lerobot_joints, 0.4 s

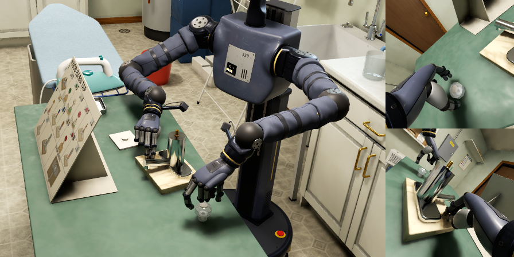R joints 59 27 -70 102 22 -43 46, 604 47 36, 41 32 -85, 67 53 52, 0, tips 16 48 122, 25 53 126, 6 51 126, -10 42 58, -22 42 53. L joints 97 51 -101 68 104 -51 -12, 680 343 66, 0 0 -100, -90 43 0, 67, tips 15 -6 125, 24 -88 126, 6 -87 125, -10 -41 66, -22 -39 60. Torso joints 629. Camera 1540 1027 919, -66 -57 -50, -68 73 6
{"right_j1.pos": 59.4, "right_j2.pos": 27.2, "right_j3.pos": -69.8, "right_j4.pos": 102.2, "right_j5.pos": 21.7, "right_j6.pos": -43.1, "right_j7.pos": 45.5, "right_grip.pos": 0, "right_thumb_x.pos": 15.8, "right_thumb_y.pos": 47.7, "right_thumb_z.pos": 121.7, "right_index_x.pos": 24.7, "right_index_y.pos": 52.5, "right_index_z.pos": 125.7, "right_middle_x.pos": 6.1, "right_middle_y.pos": 50.9, "right_middle_z.pos": 125.7, "right_ring_x.pos": -10.4, "right_ring_y.pos": 42.3, "right_ring_z.pos": 57.8, "right_little_x.pos": -21.7, "right_little_y.pos": 41.6, "right_little_z.pos": 52.6, "left_j1.pos": 97.3, "left_j2.pos": 51.0, "left_j3.pos": -100.9, "left_j4.pos": 67.8, "left_j5.pos": 103.8, "left_j6.pos": -50.7, "left_j7.pos": -12.4, "left_grip.pos": 69, "left_thumb_x.pos": 14.8, "left_thumb_y.pos": -5.8, "left_thumb_z.pos": 124.8, "left_index_x.pos": 23.9, "left_index_y.pos": -87.6, "left_index_z.pos": 125.6, "left_middle_x.pos": 6.1, "left_middle_y.pos": -87.1, "left_middle_z.pos": 125.3, "left_ring_x.pos": -10.1, "left_ring_y.pos": -40.6, "left_ring_z.pos": 66.2, "left_little_x.pos": -21.7, "left_little_y.pos": -38.7, "left_little_z.pos": 59.6, "t1.pos": 629.4}

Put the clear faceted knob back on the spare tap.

{"right_j1.pos": 58.9, "right_j2.pos": 26.8, "right_j3.pos": -70.6, "right_j4.pos": 100.8, "right_j5.pos": 22.2, "right_j6.pos": -42.7, "right_j7.pos": 45.3, "right_grip.pos": 0, "right_thumb_x.pos": 16.1, "right_thumb_y.pos": 48.7, "right_thumb_z.pos": 121.7, "right_index_x.pos": 22.9, "right_index_y.pos": 47.2, "right_index_z.pos": 123.6, "right_middle_x.pos": 6.0, "right_middle_y.pos": 44.8, "right_middle_z.pos": 123.0, "right_ring_x.pos": -10.6, "right_ring_y.pos": 42.4, "right_ring_z.pos": 57.7, "right_little_x.pos": -21.6, "right_little_y.pos": 41.4, "right_little_z.pos": 53.0, "left_j1.pos": 96.1, "left_j2.pos": 50.5, "left_j3.pos": -100.7, "left_j4.pos": 66.8, "left_j5.pos": 104.0, "left_j6.pos": -50.0, "left_j7.pos": -13.3, "left_grip.pos": 62, "left_thumb_x.pos": 14.8, "left_thumb_y.pos": -8.8, "left_thumb_z.pos": 124.8, "left_index_x.pos": 23.9, "left_index_y.pos": -83.6, "left_index_z.pos": 125.7, "left_middle_x.pos": 6.1, "left_middle_y.pos": -82.1, "left_middle_z.pos": 125.3, "left_ring_x.pos": -10.2, "left_ring_y.pos": -40.6, "left_ring_z.pos": 65.7, "left_little_x.pos": -21.4, "left_little_y.pos": -38.7, "left_little_z.pos": 59.6, "t1.pos": 628.7}
